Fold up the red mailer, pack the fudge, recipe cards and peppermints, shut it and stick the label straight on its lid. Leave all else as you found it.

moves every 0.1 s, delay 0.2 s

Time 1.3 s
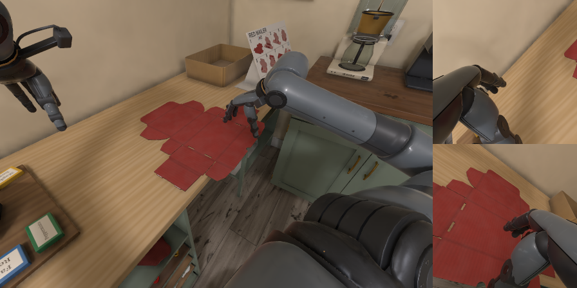C542 R521588368500600500432500574096t517487622i529606624m506607625r482607621e605565297 L413555337501600500567500426096t517513622i529394623m506393625r482393621e395524237 E457542

hold
E509501
E532505
E565509
E597514
E621517
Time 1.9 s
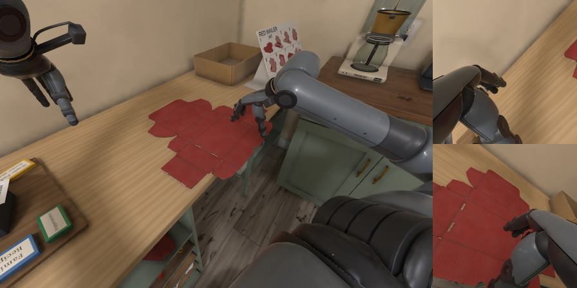C543 R544587363500600500446500584096t517487622i529606624m506607625r482607621e615564278 L432554351501600500554500416096t517513622i529394623m506393625r482393621e398523255 E467544

E633519
E630518
E612516
E582512
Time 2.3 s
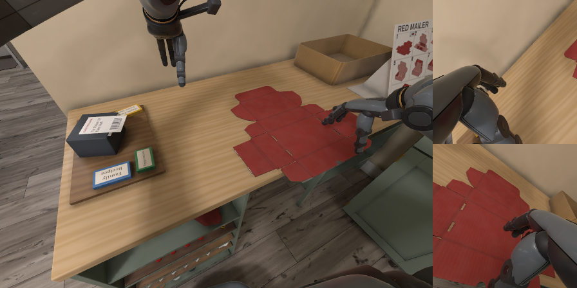C547 R602586327500600500492500600096t517487622i529606624m506607625r482607621e625563218 L498553369501600500507500400096t517513622i529394623m506393625r482393621e423522301 E495548

hold
hold
hold
hold
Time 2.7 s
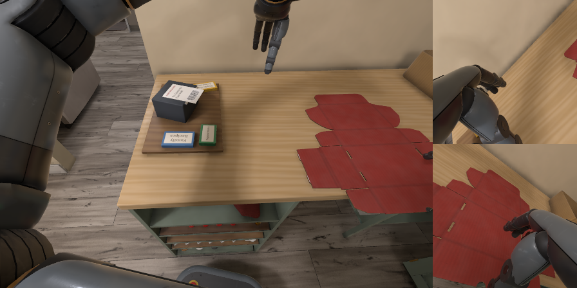C549 R625585295500600500520500598096t517487622i529606624m506607625r482607621e616562184 L537552365501600500479500402096t517513622i529394623m506393625r482393621e445521320 E512550

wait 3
R500499500 L500499500
R500496500e500496500 L500496500e500496500
R500490500e500490500 L500490500e500490500
R500484500e500484500 L500484500e500484500
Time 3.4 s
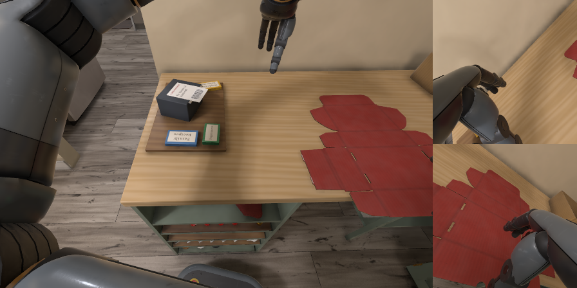C549 R625585294500600500521500598096t517487622i529606624m506607625r482607621e616562184 L538552364501600499478500402096t517513622i529394623m506393625r482393621e446521321 E512550

R499479500e500480500 L499479499e500480500
R499475500e501479501 L499475499e500478500
R500474499e501478501 L500474500e501477499
R500479499e500480500 L500479500e501480500
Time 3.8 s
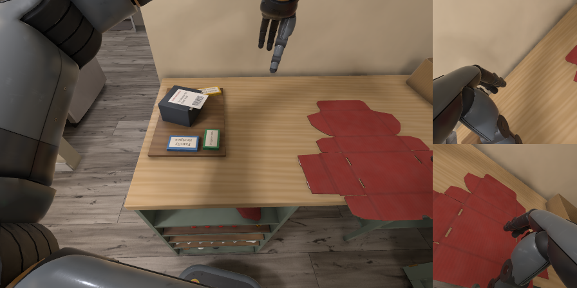C549 R625584294500600500521500598096t517487622i529606624m506607625r482607621e616562184 L538551364501600500478500402096t517513622i529394623m506393625r482393621e446521321 E512550

R500480500e500481500 L500480500e500480500
R500480501e500480500 L500481500e500480500
R500480500e500480500 L500480500e500480500
R500480499e500480500 L500480500e500480500
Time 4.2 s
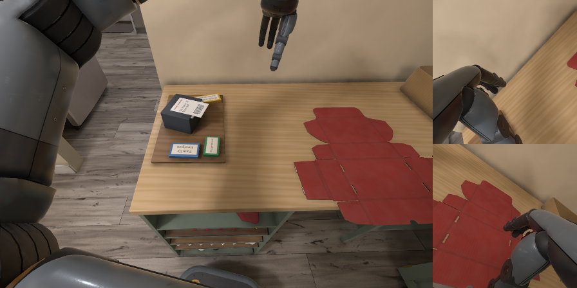C549 R625583294500600500521500598096t517487622i529606624m506607625r482607621e616562184 L538550364501600500478500402096t517513622i529394623m506393625r482393621e446520320 E512550

R500479500e500480500 L500479500e500480500
R500480500e500480500 L500480500e500480500
R500481500e500480500 L500481500e500480500
R500481500e500480500 L499481500e499481500
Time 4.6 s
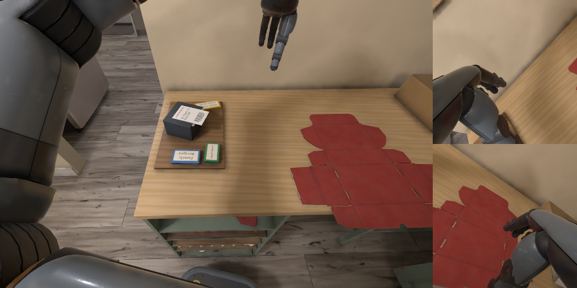C549 R625583294500600500521500598096t517487622i529606623m506607625r482607621e616563184 L538550365501600500478500402096t517513622i529394623m506393625r482393621e446522320 E512550

R500481500e500481500 L499481500e499481500
R500480500e500481500 L500480500e500480500
R499480500e500480500 L500480500e500480500
R500482500e500480499 L500482500e500481500
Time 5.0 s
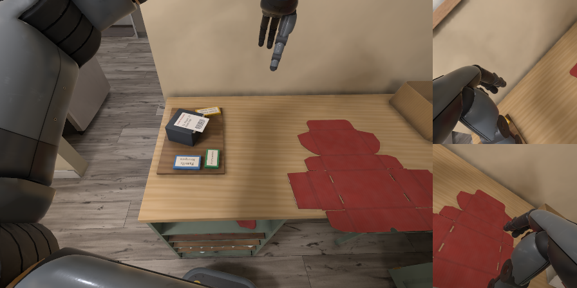C549 R625583294500600500521500598096t517487622i529606623m506607625r482607621e616563184 L538550365501600500478500402096t517513622i529394623m506393625r482393621e446522320 E512550

R500487500e499482498 L500487500e499484501
R500493500e499488498 L500493500e499489501
hold
hold
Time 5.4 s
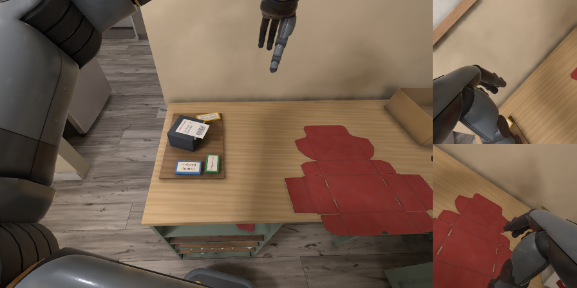C549 R625585294500600500521500598096t517487622i529606623m506607625r482607621e616562184 L538552365501600500478500402096t517513622i529394623m506393625r482393621e446521321 E512550

R500499500 L500499500
hold
hold
hold
